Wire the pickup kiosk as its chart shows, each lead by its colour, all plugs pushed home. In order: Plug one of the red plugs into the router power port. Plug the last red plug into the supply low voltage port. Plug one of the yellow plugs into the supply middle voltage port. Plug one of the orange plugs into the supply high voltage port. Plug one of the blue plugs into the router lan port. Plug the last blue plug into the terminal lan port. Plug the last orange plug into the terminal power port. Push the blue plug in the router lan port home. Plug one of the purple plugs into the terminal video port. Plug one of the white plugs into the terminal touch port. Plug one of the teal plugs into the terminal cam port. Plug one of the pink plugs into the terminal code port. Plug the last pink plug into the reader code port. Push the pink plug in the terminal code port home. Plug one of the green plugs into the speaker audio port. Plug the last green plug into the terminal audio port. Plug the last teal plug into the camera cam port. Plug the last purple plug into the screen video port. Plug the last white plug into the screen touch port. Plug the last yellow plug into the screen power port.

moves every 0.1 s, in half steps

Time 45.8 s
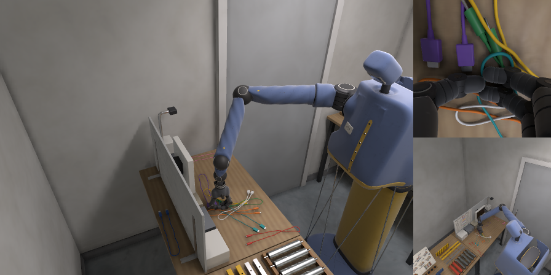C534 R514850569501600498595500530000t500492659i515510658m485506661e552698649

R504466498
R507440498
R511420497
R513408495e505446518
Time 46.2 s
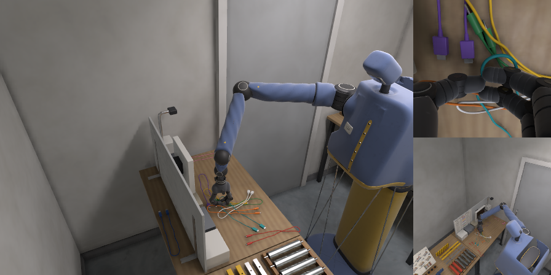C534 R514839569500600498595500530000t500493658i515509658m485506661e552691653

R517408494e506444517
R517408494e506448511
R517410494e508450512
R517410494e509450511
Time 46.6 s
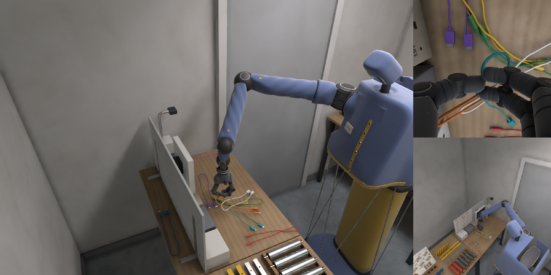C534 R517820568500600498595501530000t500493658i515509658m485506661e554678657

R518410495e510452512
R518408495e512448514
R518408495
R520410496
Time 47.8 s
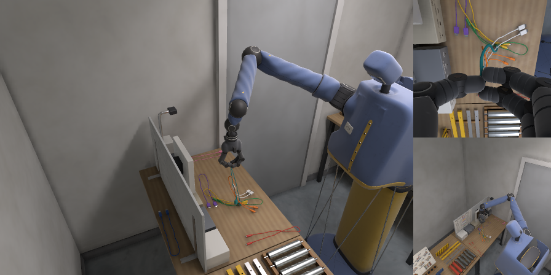C534 R528763567500600498595501530000t500493658i515509658m485506660e566645667

R515410511e523458516
R509414519i500498499e525460523
R505416527e528458523
R501422531e536444520
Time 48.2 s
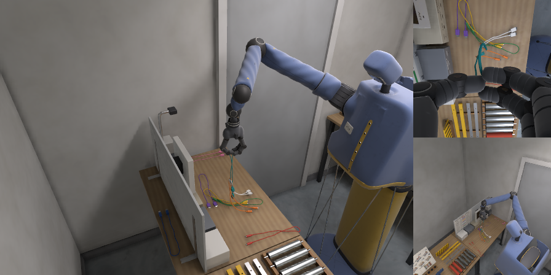C534 R530745572500600498595500530000t500493658i515509658m485506660e572635672

R497432533e537444515
R497450524e525466515
R499470516e510488509
R499484507
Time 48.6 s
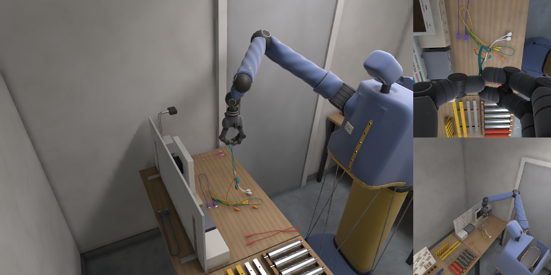C534 R529735577500600498595500530000t500493658i515509658m485506660e578627675

hold
hold
hold
hold
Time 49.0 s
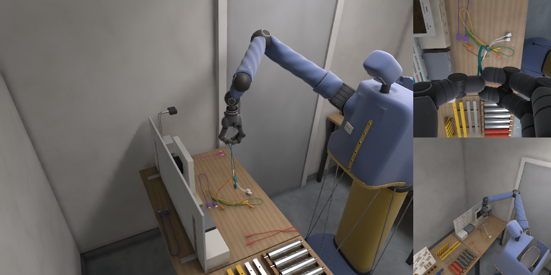C534 R529734578501600498595500530000t500493658i515509658m485506660e578626675

hold
hold
R506496497
hold
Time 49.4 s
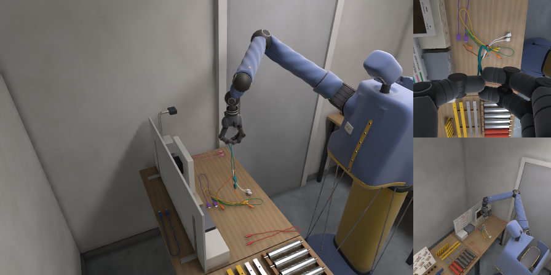C534 R529734578501600498595500530000t500493658i515509658m485506660e578626675

hold
hold
R503494500e504494501
R504490504e510484501
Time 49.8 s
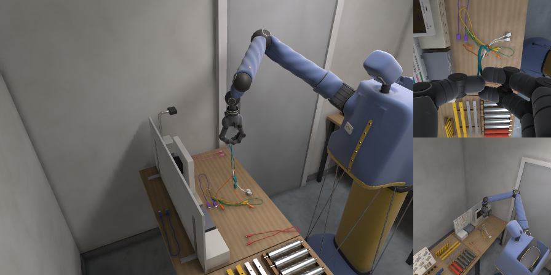C534 R529734578501600498595500530000t500493658i515509658m485506660e579625675

R507484510e514480505
R509478514e519478509
R512472522e521484519
R514468529e520490529
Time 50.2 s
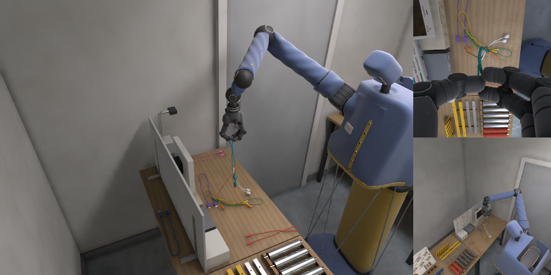C534 R530731581501600498595500530000t500493658i515509658m485506660e583620677

R516470539e521494539
R518472549e524498544
R522480559e526504554
R522486564e528506558
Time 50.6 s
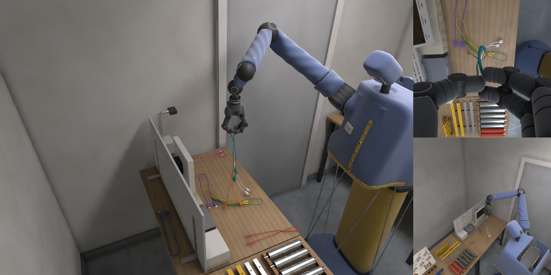C534 R533725592500600498595500530000t500493658i515509658m485506660e589619688

R521492566e528510558
R518498566e528514558
R515504566
R511510565
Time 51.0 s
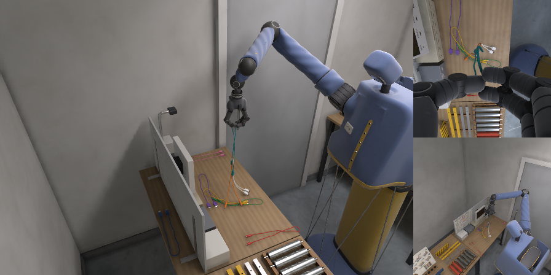C534 R537725607500600498595500530000t500493658i515509658m485505660e595622700

R506518565
R500524565
R497528562e516530545
R493530558e514528540
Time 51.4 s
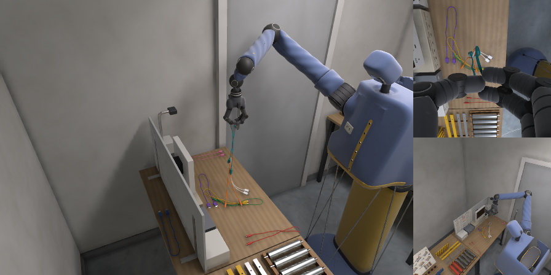C534 R536730621501600498595500530000t500493658i515509658m485505660e600628711

R490532556e511532538
R488536554e509534535
R485538554e508532532
R482538552
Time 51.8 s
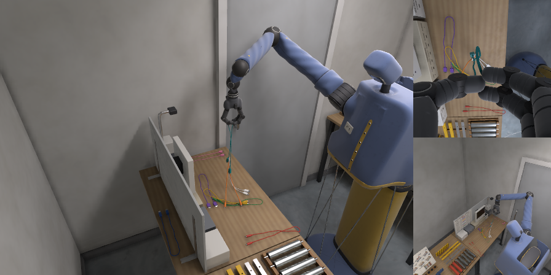C534 R534737633501600498595500530000t500493658i515509658m485505660e602634718

R479542546
R476546541
R473550532e489544517
R470552524
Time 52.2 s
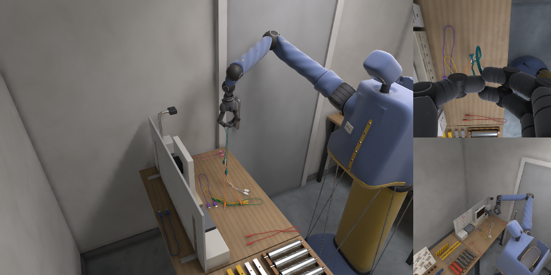C534 R527749643501600498595500530000t500493658i515509658m485505660e601641722

R467554516
R463554507
R463554499499500501500
R462554495e469522480
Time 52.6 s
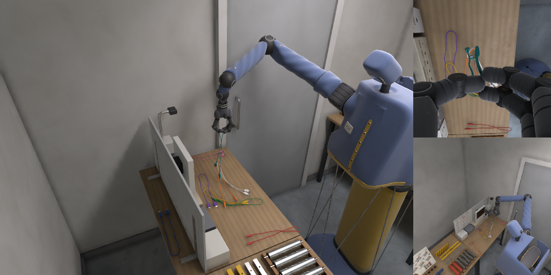C534 R519762646502600498595499530000t500493658i515509658m485505660e595647720

R462554495e468528479
R462552495e467536480
R463552493e467546483
R463550493e465554484
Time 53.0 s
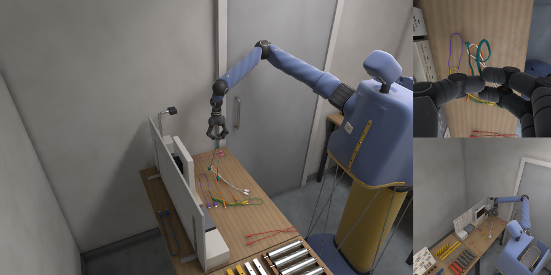C534 R510774645502600498595499530000t500493658i515509658m485505660e588653715

R469544493e471548487
R476534494
R486520495
R493508496
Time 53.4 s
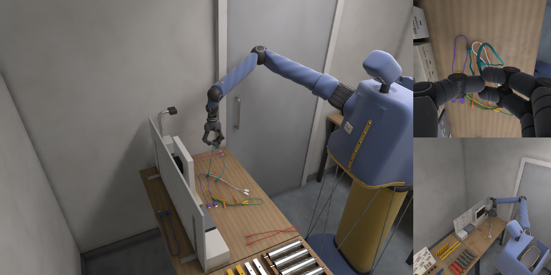C534 R504783644501600498595499530000t500493658i515509658m485505660e583660712

R500502497
hold
hold
hold
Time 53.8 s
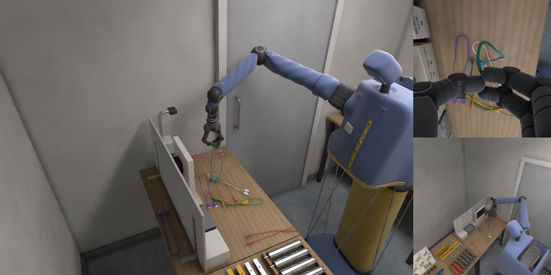C534 R504783644501600498595500530000t500493658i515509658m485505660e583660712

hold
hold
R504486498
R506474497
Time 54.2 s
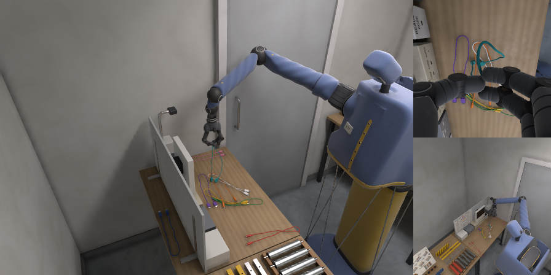C534 R504783644501600498595500530000t500493658i515509658m485505660e583660712

R510456493501502501500
R512440490
R514424488500504500500
R515416487499506499500e510470498
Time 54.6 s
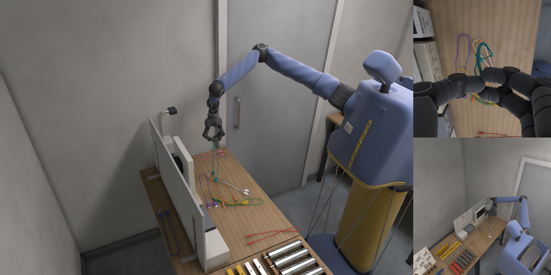C534 R505771642500600498596501528000t500493658i515509658m485505660e586656713

R515410487501506499500e511462494
R516412485501506499500e510464493
R525416482501506499500e513468498
R536422482501506499500e516468501
